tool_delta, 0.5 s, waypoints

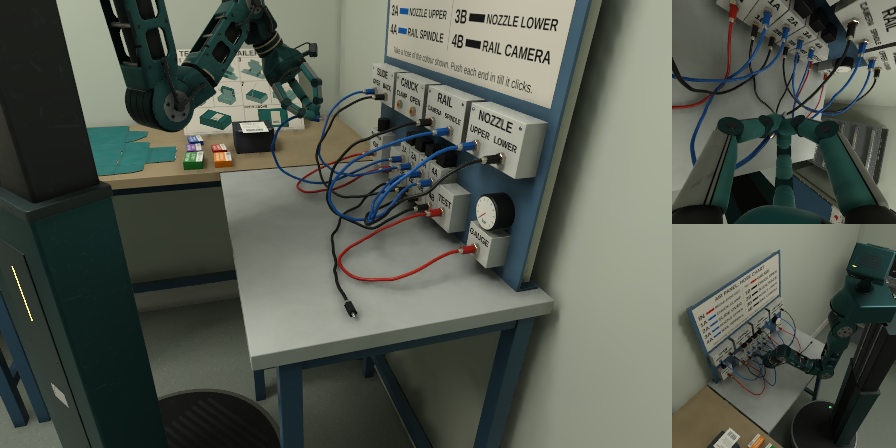R -41 220 948, 59 73 -35, -3 -42 -91, 0, tips 0 -11 149, 0 0 145, -10 6 150. Base. Camera 444, 1 46 89, 100 -2 0

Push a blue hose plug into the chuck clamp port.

R596461524528519476514t500520487i483490485m527484477
